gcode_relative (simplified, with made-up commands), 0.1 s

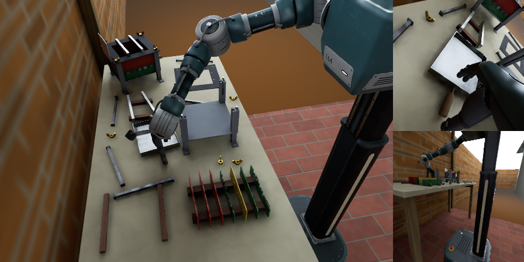R 611 -120 860, -1 3 -100, 16 -99 -4, 89, tips 15 -5 124, 23 99 126, 6 99 125, -10 40 66, -21 39 60. Base. Camera 572 596 1594, -10 -72 -68, -98 18 -4

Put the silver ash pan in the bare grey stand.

G91 G1 X0.0 Y0.0 Z0.0 A0.0 B0.0 C0.0 S89.3
